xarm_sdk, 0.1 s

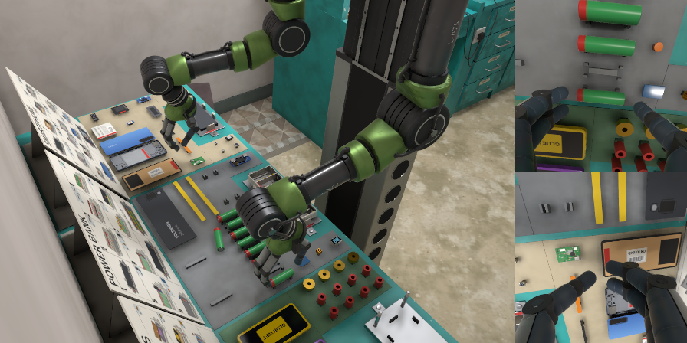R 321 -314 892, 14 -1 -99, 99 1 14, 11, tips 0 -15 145, 12 14 146, -12 14 147. L 313 178 850, 2 0 -100, -100 0 -2, 76, tips 0 47 145, 12 -46 146, -12 -46 146. Base. Camera 695 623 1670, -42 -61 -67, -83 56 2
right.set_servo_cartesian([321.3, -313.5, 892.0, 171.7, 0.5, 90.6])
right.set_gripper_position(75)
right.move_thumb(0.0, -14.6, 144.8)
right.move_index(11.5, 13.5, 146.2)
right.move_middle(-11.5, 13.6, 146.6)
left.set_servo_cartesian([313.0, 177.8, 850.5, -178.6, -0.1, -89.8])
left.set_gripper_position(511)
left.move_thumb(0.0, 47.1, 145.0)
left.move_index(11.5, -45.9, 146.3)
left.move_middle(-11.5, -45.7, 146.3)
base.move(0.0, 0.0, 0.0)

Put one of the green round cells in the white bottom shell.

right.set_servo_cartesian([321.8, -313.6, 891.8, 171.7, 0.6, 90.6])
right.set_gripper_position(74)
right.move_thumb(0.0, -14.7, 144.8)
right.move_index(11.5, 13.7, 146.2)
right.move_middle(-11.5, 12.8, 146.4)
left.set_servo_cartesian([313.7, 177.7, 847.6, -178.9, -0.1, -89.5])
left.set_gripper_position(510)
left.move_thumb(0.0, 47.4, 145.0)
base.move(0.2, 0.1, 0.0)
